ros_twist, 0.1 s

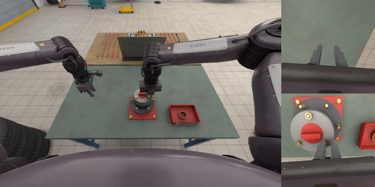R 459 -50 183, 0 0 -100, 7 -100 0, 12. L 479 288 193, 0 0 -100, -100 -9 0, 30. Base. Head 0 55. Camera 131 1 686, 57 0 -82, 0 -100 0

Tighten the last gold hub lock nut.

right_twist: {linear: {x: 0.000, y: -0.004, z: 0.000}, angular: {x: -0.03, y: -0.02, z: -2.16}}
right_gripper: {position: 0.000}
left_twist: {linear: {x: 0.000, y: 0.000, z: 0.000}, angular: {x: 0.00, y: 0.00, z: 0.00}}
left_gripper: {position: 0.030}
cmd_vel: {linear: {x: 0.000, y: 0.000}, angular: {z: 0.00}}
head: {pan: 0.00, tilt: 0.00}
